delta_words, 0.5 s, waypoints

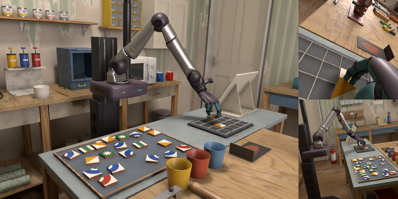R 358 392 1246, 15 99 -2, 52 -9 -85, 43, tips 15 18 124, 24 75 125, 7 75 125, -10 42 56, -22 42 51. Base. Camera 1311, 1 24 97, 100 -3 0

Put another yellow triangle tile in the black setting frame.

R right 69 down 12 away 53 ccw 10 tipright 1 close 15t501511498i499494499m500494499r500500500l500500500
